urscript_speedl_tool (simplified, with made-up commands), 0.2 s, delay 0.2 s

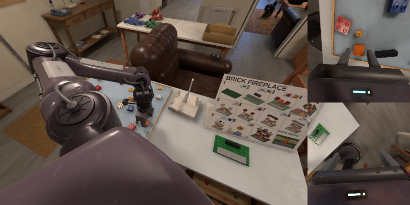R 516 281 -76, 3 100 1, 51 -1 -86, 110. L -47 594 358, 0 100 0, 26 0 97, 46. Base. Head 54 50. Camera 634, 0 77 63, 100 0 0

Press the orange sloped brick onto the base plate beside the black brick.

right: speedl(in_tool([0.000, 0.000, 0.000, 0.00, 0.00, 0.00]), a=5)
right: rq_move(0)
left: speedl(in_tool([-0.003, 0.001, 0.020, 0.00, 0.00, 0.00]), a=5)
left: rq_move(147)
set_base([0.000, 0.000, 0.00])
set_head([0.00, 0.00])
